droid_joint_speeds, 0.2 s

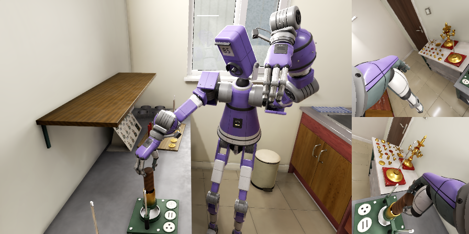R joints 73 30 -27 86 19 -94 41, 631 -278 251, 2 -1 -100, 91 -42 2, 34, tips 16 20 124, 24 69 125, 6 69 125, -10 43 55. L joints 131 12 -42 54 48 -112 26, 586 121 620, 0 0 -100, -100 0 0, 96, tips 15 12 123, 21 -106 124, 4 -106 125, -13 -107 122. Torso joints 472. Base. Camera 1240 104 783, -85 -36 -38, -39 92 0

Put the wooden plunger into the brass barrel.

[-0.06, 0.00, -0.01, -0.02, -0.02, 0.08, 0.01, 0.79, 0.000, 0.000, 0.000, 0.000, 0.000, 0.000, 0.000, 0.000, 0.000, 0.000, 0.000, 0.000, 0.00, 0.00, 0.00, 0.00, 0.00, 0.00, 0.00, 0.00, 0.000, 0.000, 0.000, 0.000, 0.000, 0.000, 0.000, 0.000, 0.000, 0.000, 0.000, 0.000, 0.000, 0.000, 0.000, 0.00]
